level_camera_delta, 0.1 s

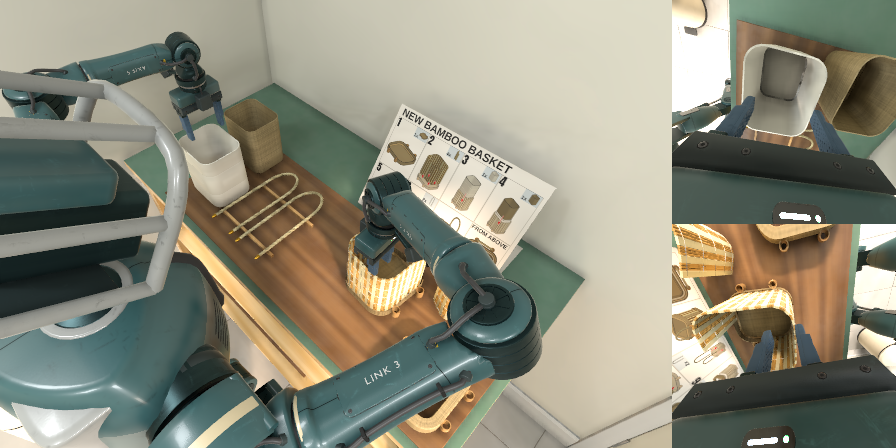R 87 708 466, 2 100 1, -69 2 -72, 31. L -338 679 864, 0 100 -1, 72 1 70, 78. Base. Camera 901, 0 78 63, 100 0 0

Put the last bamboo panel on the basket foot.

R553497491498473500502 L500500500 B500500500
